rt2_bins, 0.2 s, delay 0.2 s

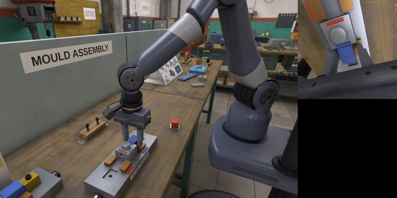R 402 286 58, 0 0 -100, 100 0 0, 42. Base. Camera 147 692 423, 40 -82 -41, -90 -44 1

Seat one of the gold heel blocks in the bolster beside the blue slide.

0 138 111 146 131 129 112 157 128 128 128
